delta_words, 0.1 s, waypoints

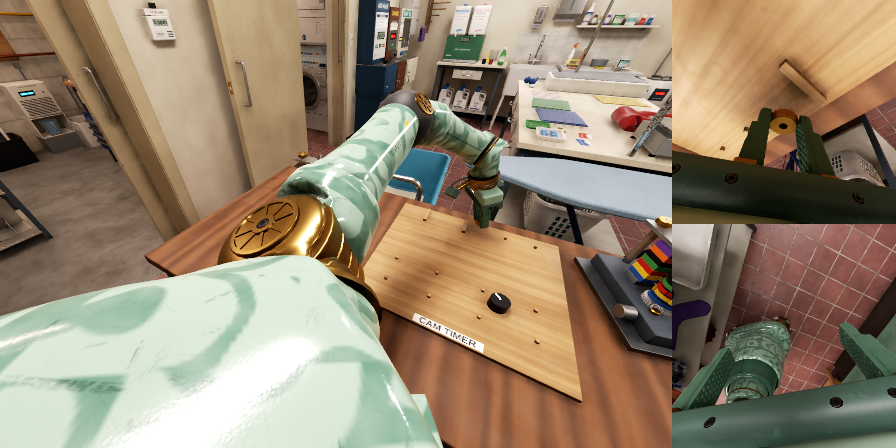R 389 301 -323, 0 100 0, 12 0 -99, 110. L 407 430 560, 31 95 0, 0 0 100, 27. Base. Head 83 38. Camera 475, 0 62 78, 100 0 0

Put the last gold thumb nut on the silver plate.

R right 0 L left 55 up 54 away 15 ccw 7 tipleft 1 close 6 B500500500 E495500
